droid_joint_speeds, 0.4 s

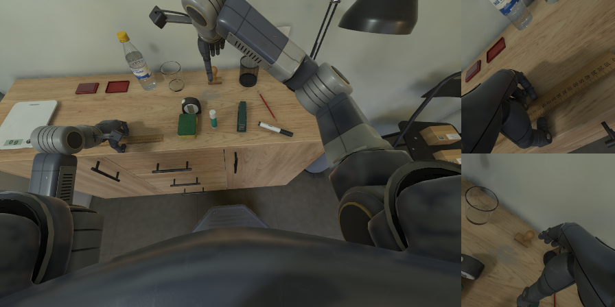R joints 3 80 -59 76 37 -98 56, 577 26 186, 0 0 -100, 100 0 0, 96, tips 15 -12 123, 21 106 124, 4 106 125, -13 107 122, -28 104 102. L joints 97 44 -85 111 44 -71 4, 431 363 -4, 0 0 -100, -100 0 0, 21, tips 17 -21 107, 17 -70 107, 6 -45 64, -10 -41 57, -22 -41 52. Torso joints 495. Camera 94 -3 535, 43 -3 -90, -8 -100 0

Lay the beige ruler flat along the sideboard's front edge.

[0.00, -0.02, 0.00, 0.01, -0.01, 0.01, 0.01, 0.02, 0.000, 0.020, 0.002, 0.000, -0.020, 0.003, 0.000, -0.020, 0.000, 0.000, -0.020, 0.000, 0.000, -0.015, 0.009, -0.01, 0.01, 0.02, 0.01, 0.01, -0.02, 0.01, 0.69, -0.004, 0.011, -0.001, -0.003, -0.017, -0.001, 0.000, 0.001, 0.009, 0.001, -0.001, 0.003, -0.001, 0.001, 0.006, 0.000]
